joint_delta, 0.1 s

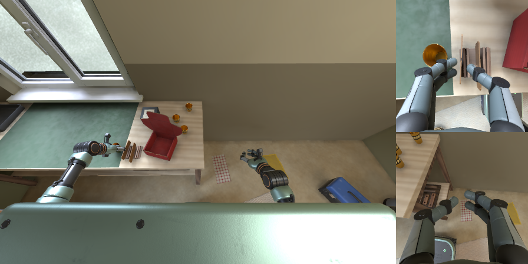R joints -31 18 114 17 -32 88, 430 -276 150, 76 11 -64, 15 -99 0, 11, tips 0 -15 144, 12 12 145, -12 12 145. L joints -7 40 82 47 -51 78, 482 488 97, 44 -4 -90, -8 -100 0, 18, tips 0 18 146, 12 -17 147, -12 -17 147. Torso joints 858. Base. Head 0 57. Camera 133 5 847, 53 0 -85, 0 -100 0

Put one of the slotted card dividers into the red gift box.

R500500500500500500507t500497501i500505501m500505501 L508486476497510481501t500501500i500500500m500500500
